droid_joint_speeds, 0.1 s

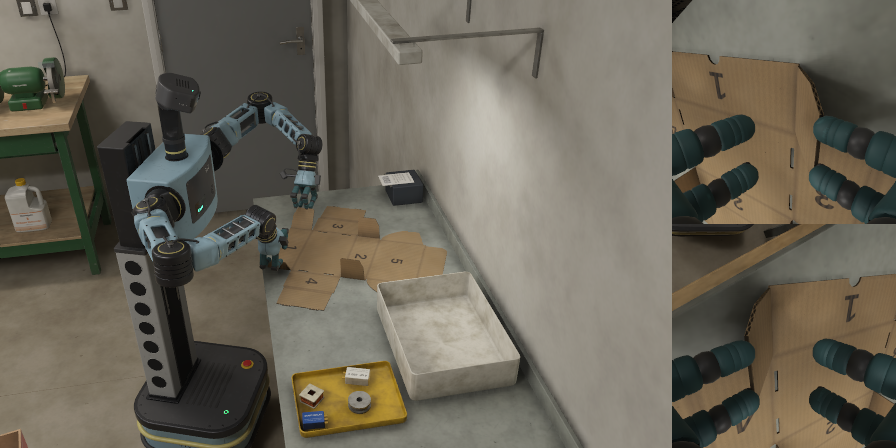R joints 101 60 -103 131 -78 56 159, 366 -80 64, 3 48 -87, 4 87 49, 32, tips 19 -24 108, 19 24 109, -19 24 109, -19 -24 108. L joints 120 76 -123 125 -64 64 127, 377 189 64, -2 -49 -87, 5 87 -49, 33, tips 19 24 109, 19 -25 109, -19 -25 110, -19 25 109. Torso joints 633. Base. Camera 903 -1667 1222, -18 83 -53, 98 20 -2

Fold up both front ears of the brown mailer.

[-0.01, -0.57, -0.12, -0.20, -0.15, -0.36, 0.36, 0.70, 0.000, 0.000, 0.000, 0.000, 0.000, 0.000, 0.000, 0.000, 0.000, 0.000, 0.000, 0.000, -0.21, -0.44, 0.07, 0.06, -0.03, -0.48, 0.34, 0.70, 0.000, 0.000, 0.000, 0.000, 0.000, 0.000, 0.000, 0.000, 0.000, 0.000, 0.000, 0.000, 0.007, 0.000, 0.000, 0.00]
